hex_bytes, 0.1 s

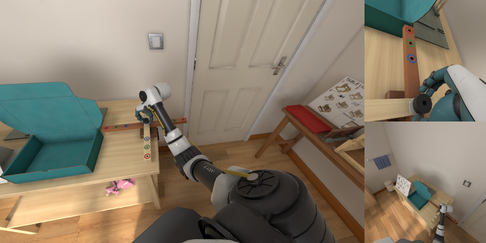R -182 514 524, 1 100 1, -94 1 34, 39, tips 15 20 124, 23 74 126, 7 74 125, -10 40 66, -21 39 59. Base. Head -40 42. Camera 622, 2 70 71, 100 -3 0

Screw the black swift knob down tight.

80080080080080255F960800800800800800800800800800800800800800800800800800800800800
